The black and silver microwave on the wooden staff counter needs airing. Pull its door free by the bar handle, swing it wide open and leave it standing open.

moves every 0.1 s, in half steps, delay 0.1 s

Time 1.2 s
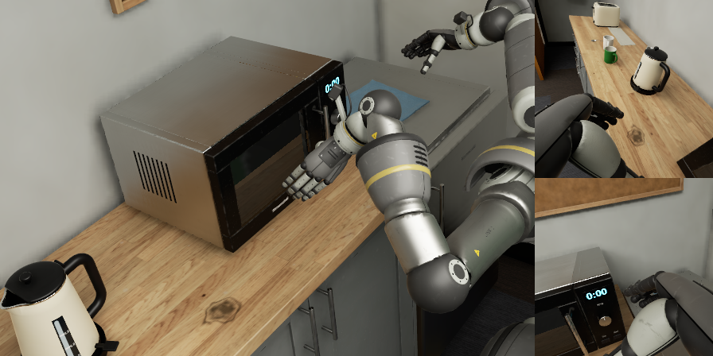C534 R560699642423562484475494597080t513490603i518589604m503590605r489590602l476588586e649690685 L491697542463568563569475568081t513510603i518411604m503411605r489410602l476412586e538704465

hold
L496506505t500497501i500503501m500504500r500504500l500503501e505494497
L492514514501504502500t500493501i500507501m500507500r500507500l500505503e512486495
L486526527503508505500t500490501i500510501m500510500r500510500l500507504e504494499
L482538543502510507500t500489500i500511500m500511500r500511500l500506503e485510508
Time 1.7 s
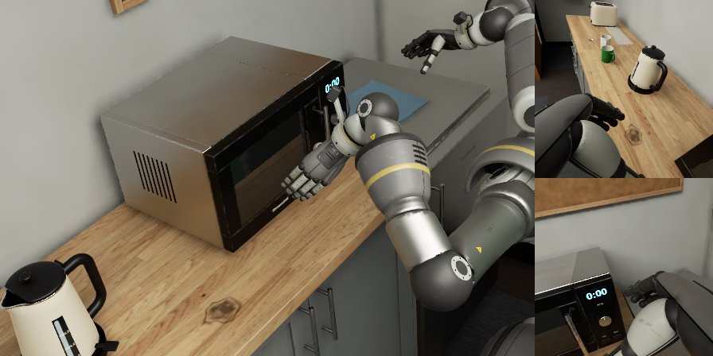C534 R560698642423562484475494597080t513490603i518589604m503590605r489590602l476588586e649690685 L490699544463567564571476566077t513506604i518416606m503415605r489415602l476415588e539703465

L475550560504514507500t500489500i500510500m500511500r500511500l500507503e463534523
L473554576508518510500t500489500i500511500m500511500r500511500l500507502e447556535
L478550587508522515500t500497500i500506500l500507502
L487544592508524515500t500486499i500506500m500503500r500506500l500508501
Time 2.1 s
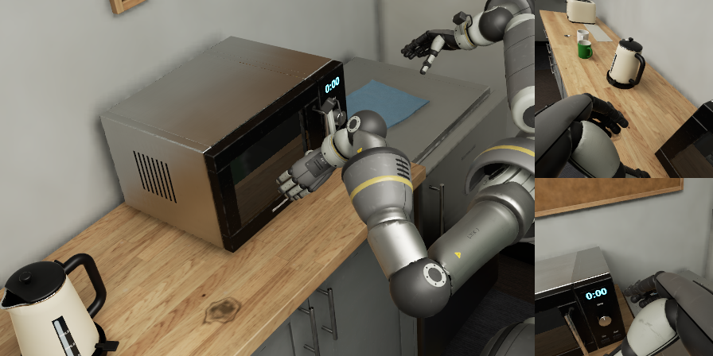C534 R560698642423562484475494597080t513490603i518589604m503590605r489590602l476588586e649690685 L484711561467561572582479554049t513492605i518430606m503430605r490430602l477425591e528715472

L498538597510524515500t500499500i500501500m500501500r500501500l500503500
L510530600512526516500t500496500i500503500m500504500r500503500l500504500
L523522598514524516500t501491499i500507499m500505499l500503500
L534520594514522516500t502474494i500515498m500508499
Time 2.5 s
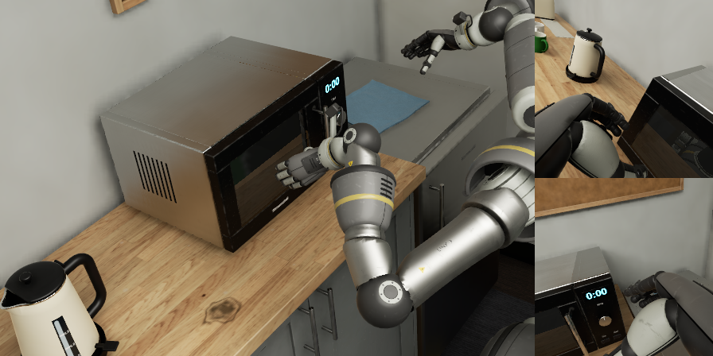C534 R560698642423562484475494597080t513490603i518589604m503590605r489590602l476588586e649690685 L487717583476550583592486536040t513486604i518434605m503433605r490433602l477431592e517733488

L543526593515520514500t500501500i500501500m500501500
L546532589515518512500t499508501
L550536584513516512500i500492501
L551542580513512512500e499560566
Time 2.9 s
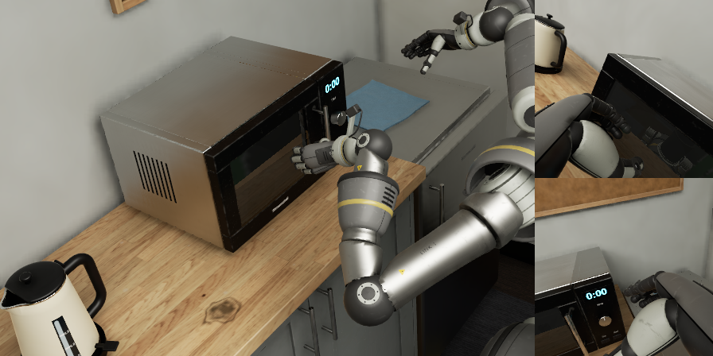C534 R560699642423562484475494597080t513490603i518589604m503590605r489590602l476588586e649690685 L495723601482540590597492523034t513483604i518437605m503435605r490434602l477432592e514744500

L551550578512510509500e505560564
L548556575510510509500e513564559
L542556565511508507500e519560551
L535550555509506506500e522552539
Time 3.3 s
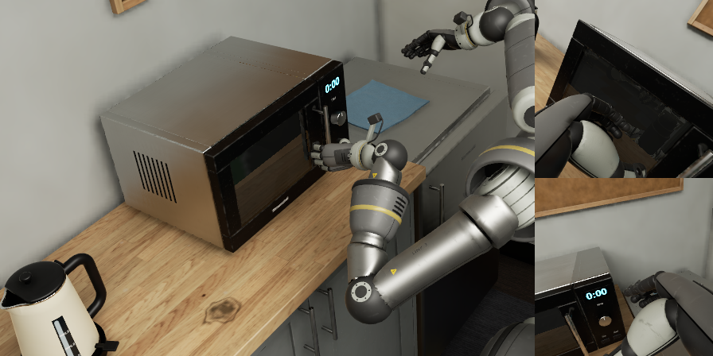C534 R560699642423562484475494597080t513490603i518589604m503590605r489590602l476588586e649690685 L508735620488530594599498514039t512487604i518435605m503435605r490434602l477432592e516761516

L526540542507504506500e519538528
L517528528503502503500
L510516515502502501500
hold
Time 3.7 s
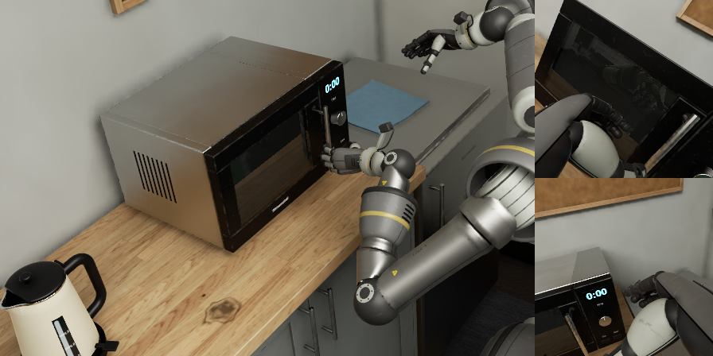C534 R560699642423562484475494597080t513490603i518589604m503590605r489590602l476588586e649690685 L512741627489527596599500511039t512487604i518435605m503435605r490434602l477432592e519767521

L500502500
hold
Lt500499500i500501500
L498502508t500496500i500504500m500504500r500504500l500503500
L495506517t501493500i500503500m500501500l500504500
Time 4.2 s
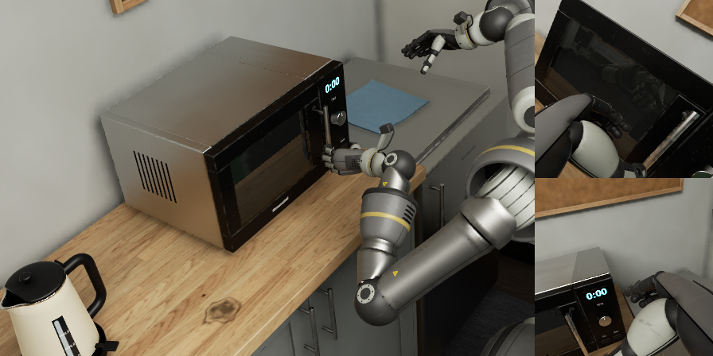C534 R560699642423562484475494597080t513490603i518589604m503590605r489590602l476588586e649690685 L512742627489527596599500511039t512486604i518435605m503435605r490434602l477433592e519767522

L492508531t502481496i500509498m500505499r500504500
L487512546t500499500i500501500m500502500
L488512553
L489508549e499502541
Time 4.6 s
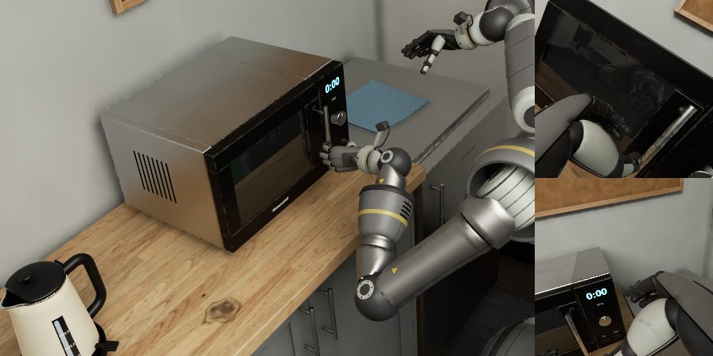C534 R560699642423562484475494597080t513490603i518589604m503590605r489590602l476588586e649690685 L510744636489527596599500511023t513476603i518441605m503439605r490438602l477436592e520769530

L489504541
L489504532t500501500i500501500
L492504529t500496500i500504500m500503500r500504500l500504500
L492502529i500505500m500505500r500505500l500505500
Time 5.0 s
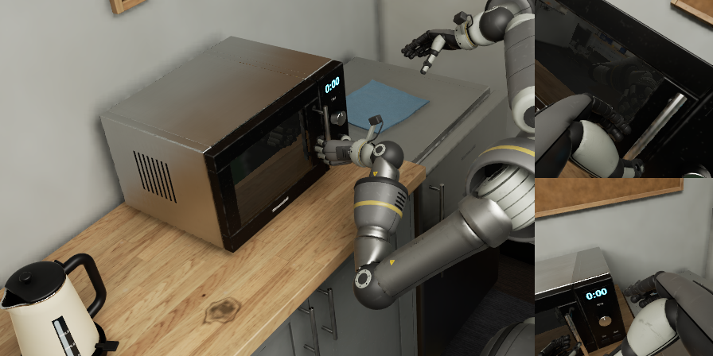C534 R560698642423562484475494597080t513490603i518589604m503590605r489590602l476588586e649690685 L508745644489527596599500511030t513482604i518439605m503439605r490438602l477436592e521769537

L492500529t500496500i500505500r500505500l500505500
L495500526t500496500i500505500m500505500r500505500l500505500
L495502517t500496500i500505500m500505500r500505500l500505500
Lt500496500i500505500m500505500r500505500l500505500
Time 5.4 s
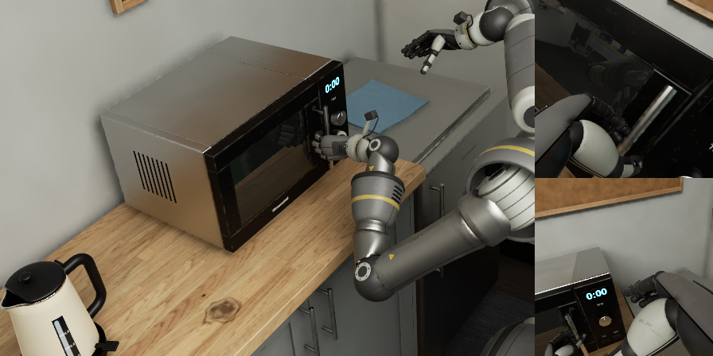C534 R560699642423562484475494597080t513490603i518589604m503590605r489590602l476588586e649690685 L506745650489527596599500511020t513477604i518445605m504445605r490444602l477443592e521769542

L500500500t500496500i500505500m500505500r500505500l500505500
Lt500496500i500506500m500505500r500505500l500505500
Lt500496500i500506500m500505500r500505500l500505500
Lt500496500i500506500m500505500r500505500l500506500
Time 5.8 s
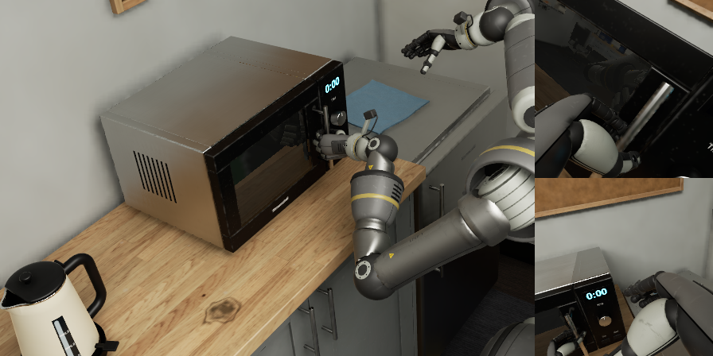C534 R560698642423562484475494597080t513490603i518589604m503590605r489590602l476588586e649690685 L506745651489527596599500511009t513472604i518451606m504451605r490451602l477449592e521770542

Lt500495500i500506500m500505500r500506500l500506500
Lt500495500m500505500r500500499l500505500
Lt500495500m500504500
Lt500499500i500503499m500500499r500502499l500503500
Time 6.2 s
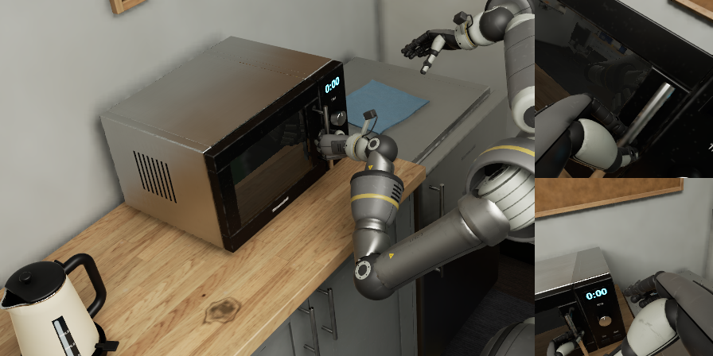C534 R560699642423562484475494597080t513490603i518589604m503590605r489590602l476588586e649690685 L506745650489527596599500511000t513468605i518456606m504457605r489453603l477455592e521770542

Lt502482492i499513495m500504498r500503499l501502499
Lt505467480i498521489m501508495r501505498l501503499e509510505
Lt507460471i497525485m501510494r501507497l501503499e532534513
L502498501t506462473e552552522
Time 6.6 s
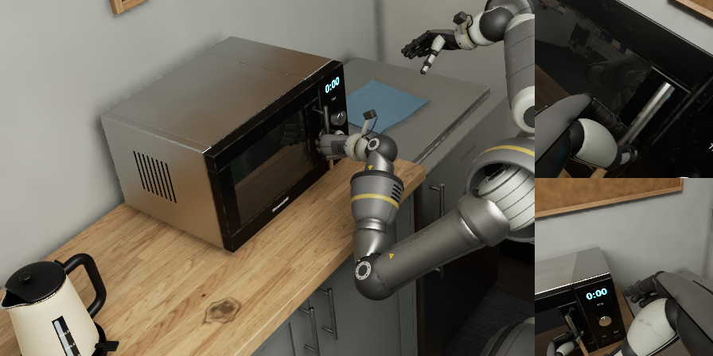C534 R560699642423562484475494597080t513490603i518589604m503590605r489590602l476588586e649690685 L506745651489527596599500511000t513465604i519458605m504460603r490454602l476455592e524773543

Ll502504498e561556527
Lm502507496l504505498e565554528
Li498523487l504506498e568550531
Ll504505498e572544534
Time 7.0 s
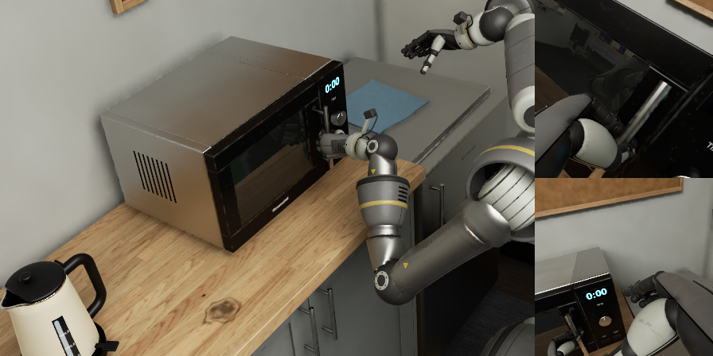C534 R560699642423562484475494597080t513490603i518589604m503590605r489590602l476588586e649690685 L506745651489527596599501511000t512463603i517459605m502461603r489454602l476454592e537784550

Le577538538
L502500494e566530531
L508500488502504499500e537518508
L513500483502506499500i497525485m502507495e511512489
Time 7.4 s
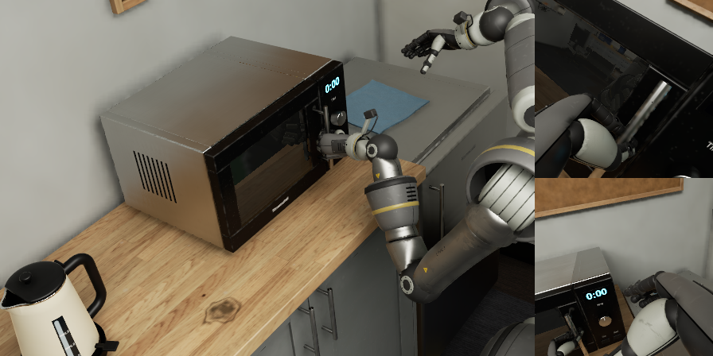C534 R560699642423562484475494597080t513490603i518589604m503590605r489590602l476588586e649690685 L506745651489527596599501511000t512463603i518458605m502461603r489454602l476454592e549789555

L517500476501508498500t507465475
L521500470501510498500
L522500466503512497500i497524486m501506496r501505498
L526500459501518496500
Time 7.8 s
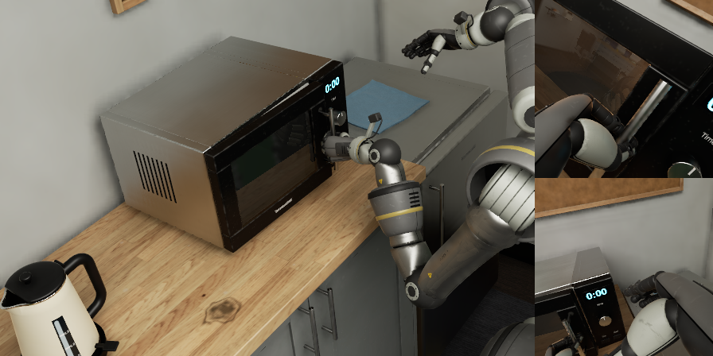C534 R560698642423562484475494597080t513490603i518589604m503590605r489590602l476588586e649690685 L511745646496527596600501504000t513464603i518459605m504462602r489455602l476455592e549791549

L533500447501526498500
L536500435502530499500e477498409
L537500425501534498500e474490391
L536500421501538498500e472478382
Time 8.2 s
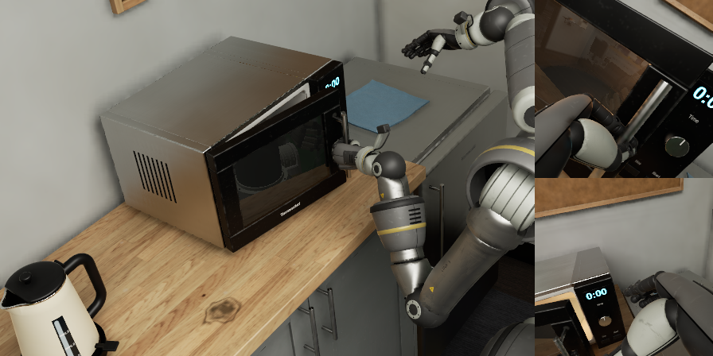C534 R560698642423562484475494597080t513490603i518589604m503590605r489590602l476588586e649690685 L519745634515527595599501484000t513464603i518458605m504462602r490455602l476455592e545791531

L530498419501538498500e473466372
L527500416501538498500l504504498e475452365
L522500411501538498500e481436356
L518500405501538498500
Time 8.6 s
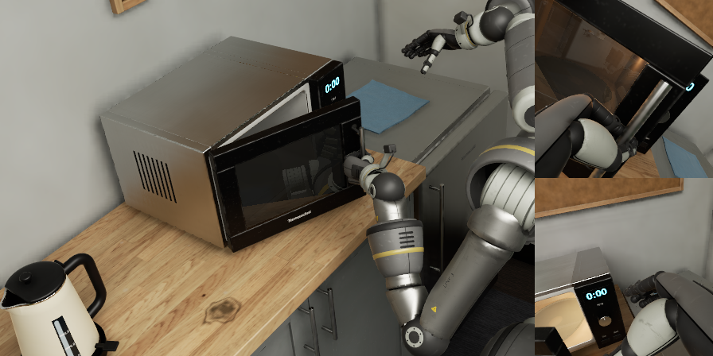C534 R560699642423562484475494597080t513490603i518589604m503590605r489590602l476588586e650690685 L528746617541528587590501457000t513464603i518459605m504462602r490455602l477455592e540781502

L512500402501536498500l503503499
L507500398499532496500l503502499e530428384
L499500396499526496500r500504499e562478424
L493498395501522498500e576506448
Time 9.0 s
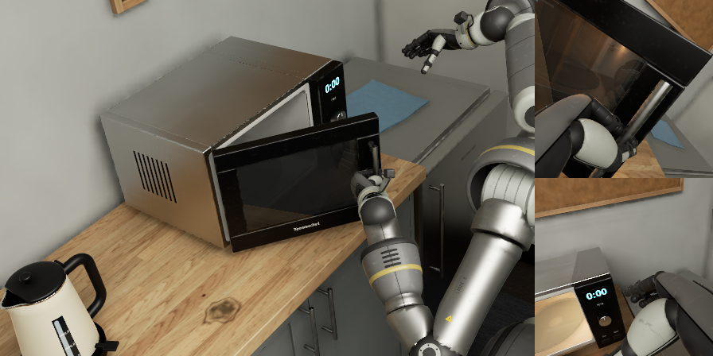C534 R560698642423562484475494597080t513490603i518589604m503590605r489590602l476588586e650690685 L532746595562528574577500436000t513464603i518459605m504462602r490455602l477455591e547768477

L486498392502516499500
L478498390502508499500t506465476r501505498
L470498390r501506498
L463498392501496498500
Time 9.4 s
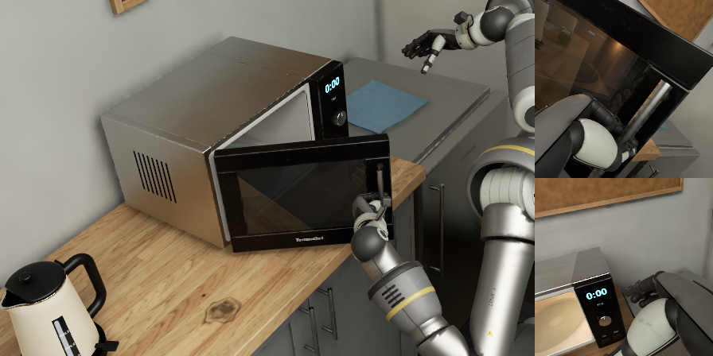C534 R560698642423562484475494597080t513490603i518589604m503590605r489590602l476588586e650690685 L531745574568527568570500429000t513464603i518459605m504462602r489456602l477454591e560771472

L456498395501490498500
L449500397500488500500
L442500401500486500500l503504498
L436498406499484498500t507466477r501505498
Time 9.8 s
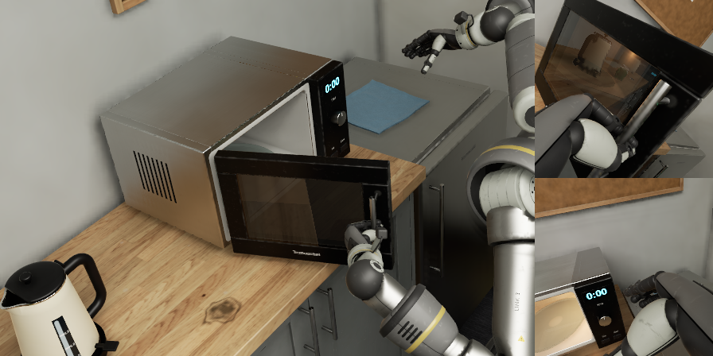C534 R560698642423562484475494597080t513490603i518589604m503590605r489590602l476588586e650690685 L522745549563527573575501434000t512463602i518459605m504463602r489457602l477453592e573773470

L434498414499484498500
L436498424500484500500
L442498441500488500500
L452498456501492498500t504477487i498516491m500503498r500502499l502503499
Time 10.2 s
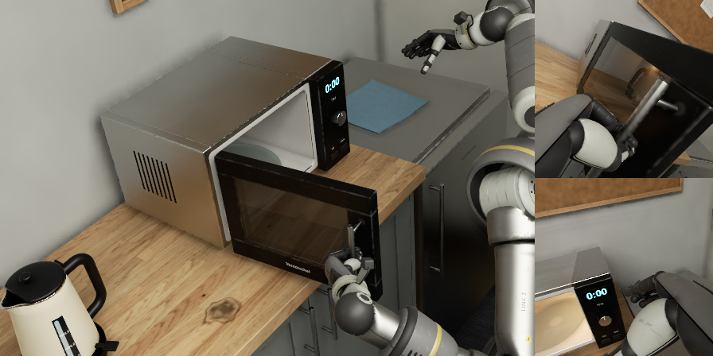C534 R560698642423562484475494597080t513490603i518589604m503590605r489590602l476588586e650690685 L509745531554527580582501443000t512462602i518459605m504463602r490459602l477452592e571771469

L465498470t501494498i499504499m500501500r500501500l500501500
L478498482498496499500t500501500i500499500m500499500r500499500l500499500
L488498491498498499500r500498500
Lt500501500i500500499m500499500r500497500
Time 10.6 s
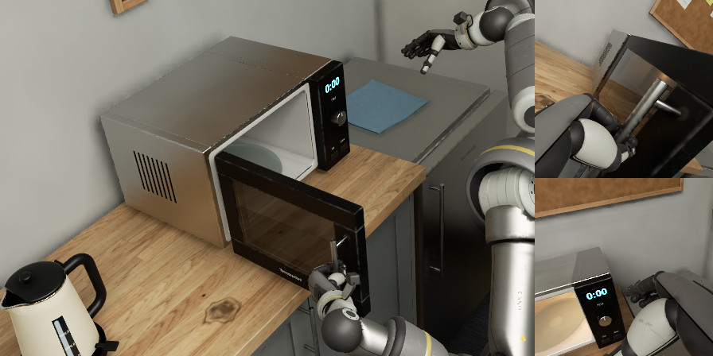C534 R560699642423562484475494597080t513490603i518589604m503590605r489590602l476588586e650690685 L502745525552527581584500446000t513464603i518457606m504462602r490459602l476451592e568769468

L501500498i500497501m500498500l501499500
Lt500503500i500496499m500496500r500496500l500496500
Lt500508501i500490499m500490502r500492500l500493500
Lt499513501i500487499m500485503r500488500l499490500
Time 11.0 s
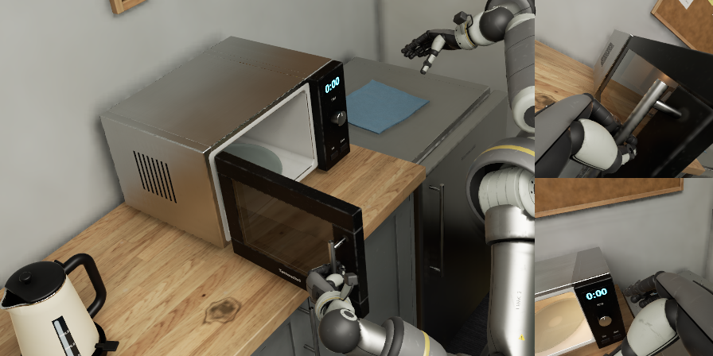C534 R560698642423562484475494597080t513490603i518589604m503590605r489590602l476588586e650690685 L502745525552527581584500446000t513465603i518455606m504460602r490455602l477449592e568769468

Lt500514501i500487500m500484503r500491500l500491500
Lm500488502r500490500l501493500
Lt500505501l501497500
hold
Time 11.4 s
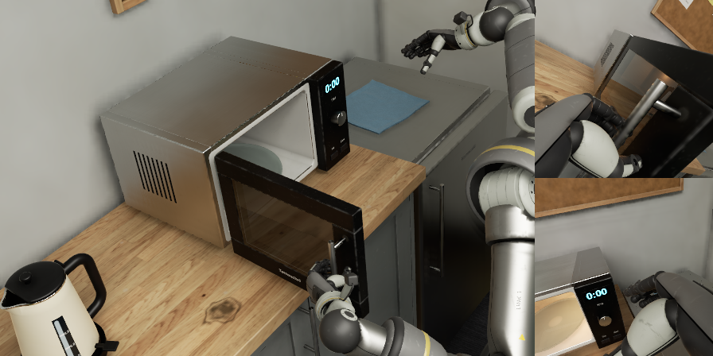C534 R560699642423562484475494597080t513490603i518589604m503590605r489590602l476588586e649690685 L502745525552527581584500446025t513480604i518442605m504443605r490443602l477439592e568769468

L499500498
L494500490
L487500478t500501500i500498500m500498500r500499500l500499500
L479500463t500505500i500495500m500495500r500495500l500496500
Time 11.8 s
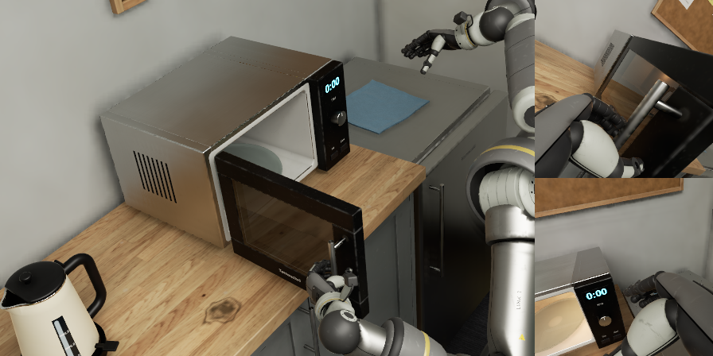C534 R560699642423562484475494597080t513490603i518589604m503590605r489590602l476588586e649690685 L501745523552527581584500446027t512481605i518441605m504441605r490440602l477438592e568769468

L476500452t500508500i500492500m500492500r500492500l500492500
L473500439t500511500i500490500m500490500r500489500l500491500e484478489
L475498431t500512500i500489500m500489500r500489500l500491500
L484500436t500512500i500488500m500488500r500489500l500492499
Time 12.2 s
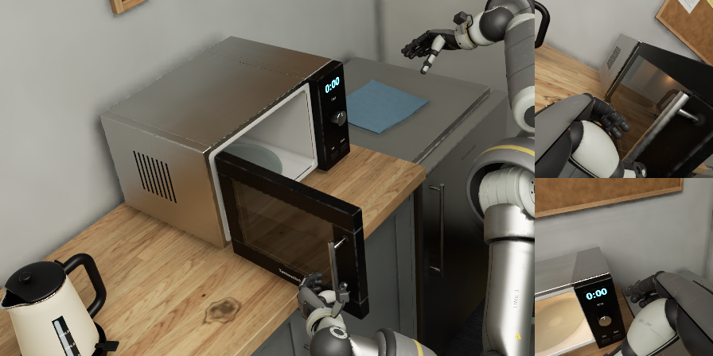C534 R560698642423562484475494597080t513490603i518589604m503590605r489590602l476588586e650690685 L496745512552527581584500446045t512489605i518432605m504432605r490431602l477430592e564764466

L491500448t500512500i500488500m500488500r500489500l500492498
L496500462t500512500i500490501m500488500r500490500l500490496
L501500475t500511499i500489499m500489500r500489500l500490495
L501500488t500508499i500492499m500491500r500494500l500492496
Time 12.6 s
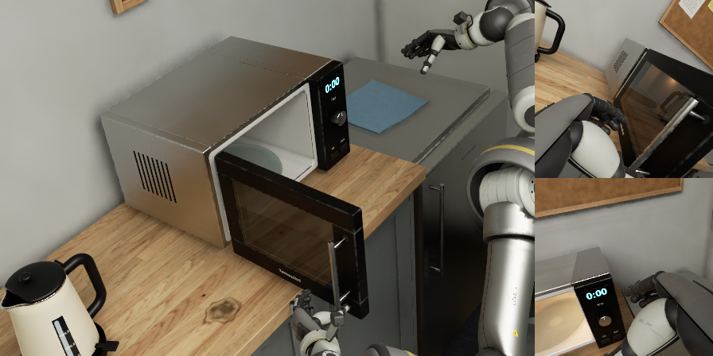C534 R560699642423562484475494597080t513490603i518589604m503590605r489590602l476588586e650690685 L494745501552527581584500446075t512505605i518417606m503417606r490418602l477418589e562762465

Lr500494500
hold
hold
hold
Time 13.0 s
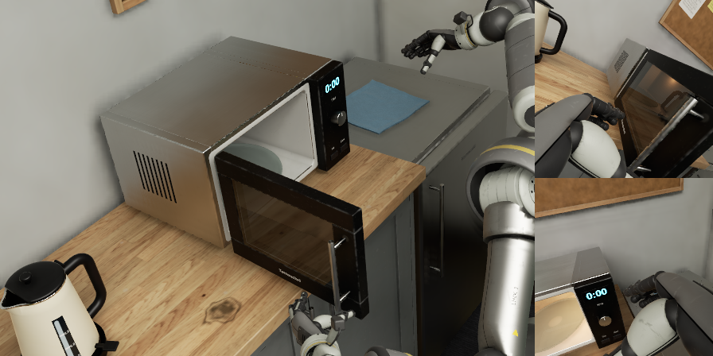C534 R560699642423562484475494597080t513490603i518589604m503590605r489590602l476588586e650690685 L494745500552527581584500446081t512510603i518412605m503410606r490410602l477413586e562762465

hold
hold
hold
hold
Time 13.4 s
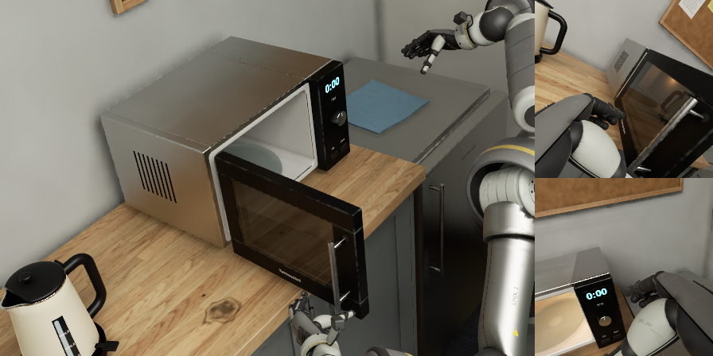C534 R560699642423562484475494597080t513490603i518589604m503590605r489590602l476588586e650690685 L494745500552527581584500446081t512510603i518412605m503410606r490410602l477412586e562762465

hold
hold
hold
hold
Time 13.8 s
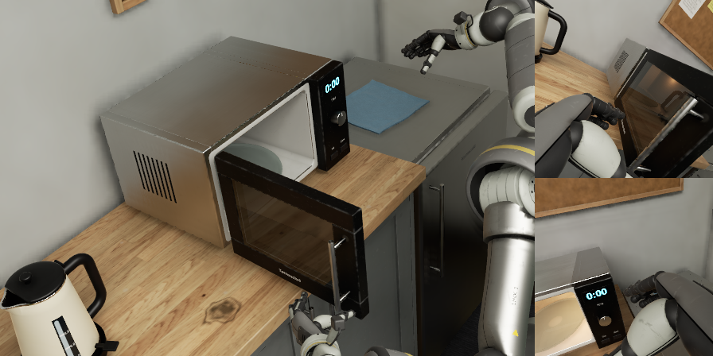C534 R560698642423562484475494597080t513490603i518589604m503590605r489590602l476588586e650690685 L494745500552527581584500446081t512510603i518412605m503410606r490410602l477412586e562762465

done
